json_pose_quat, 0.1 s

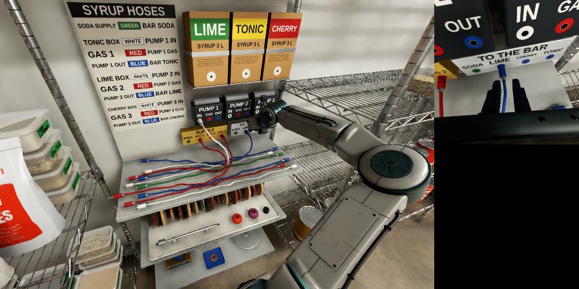R 618 -333 118, 70 -13 -70, -18 -98 0, 18. Base. Head -23 34. Camera 5 115 532, 76 -33 -56, -39 -92 0
{"arm": {"position": [0.618, -0.333, 0.118], "rotation": [0.036, 0.918, -0.085, 0.387], "gripper": 0.018}, "base": [0.000, 0.000, 0.000], "head": [-0.405, 0.594]}

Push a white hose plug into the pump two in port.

{"arm": {"position": [0.607, -0.336, 0.121], "rotation": [0.071, 0.906, -0.166, 0.382]}}
